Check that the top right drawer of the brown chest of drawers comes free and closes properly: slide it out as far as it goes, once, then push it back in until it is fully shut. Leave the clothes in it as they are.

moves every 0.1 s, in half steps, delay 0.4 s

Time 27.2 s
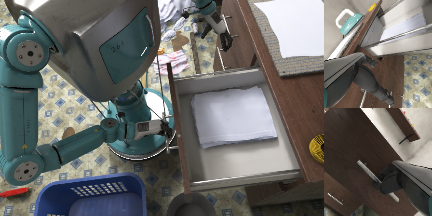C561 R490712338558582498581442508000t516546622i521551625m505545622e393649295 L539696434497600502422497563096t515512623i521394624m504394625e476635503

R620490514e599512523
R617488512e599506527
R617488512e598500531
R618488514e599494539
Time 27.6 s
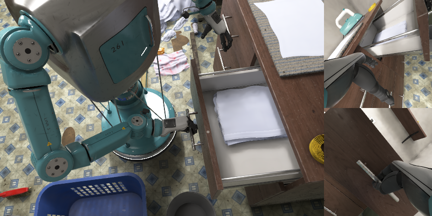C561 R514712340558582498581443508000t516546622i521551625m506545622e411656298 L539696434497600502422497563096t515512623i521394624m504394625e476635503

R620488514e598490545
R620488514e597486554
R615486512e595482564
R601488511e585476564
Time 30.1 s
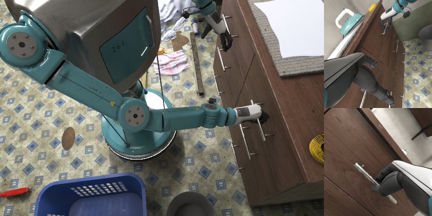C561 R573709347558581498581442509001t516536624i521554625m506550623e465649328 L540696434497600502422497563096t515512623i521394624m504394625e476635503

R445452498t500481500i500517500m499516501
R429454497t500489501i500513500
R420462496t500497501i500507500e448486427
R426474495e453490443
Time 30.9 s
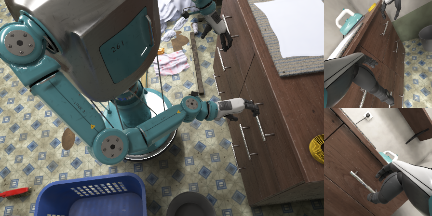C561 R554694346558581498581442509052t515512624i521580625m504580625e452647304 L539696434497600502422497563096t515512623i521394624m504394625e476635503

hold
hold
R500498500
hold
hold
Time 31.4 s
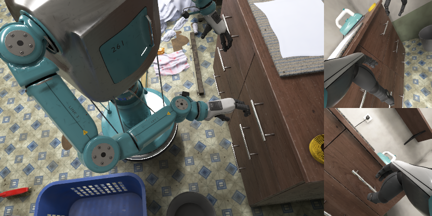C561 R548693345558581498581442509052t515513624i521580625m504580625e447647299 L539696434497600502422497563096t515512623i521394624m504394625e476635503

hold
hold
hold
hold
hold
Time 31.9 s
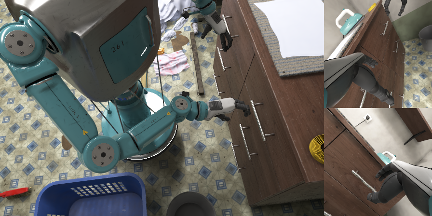C561 R548693345558581498581442509052t515513624i521580625m504580625e447646299 L539696434497600502422497563096t515512623i521394624m504394625e476635503

hold
hold
hold
hold
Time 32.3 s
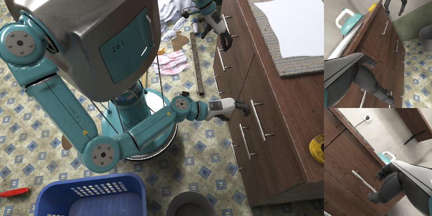C561 R548693345558581498581442509052t515513624i521580625m504580625e447646299 L539696434497600502422497563096t515512623i521394624m504394625e476635503

hold
hold
hold
hold
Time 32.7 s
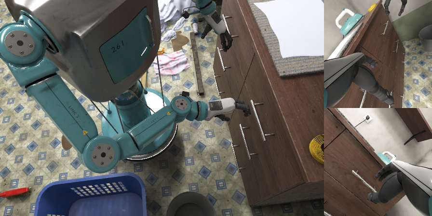C561 R548693345558581498581442509052t515513624i521580625m504580625e447646299 L539696434497600502422497563096t515512623i521394624m504394625e476635503

done
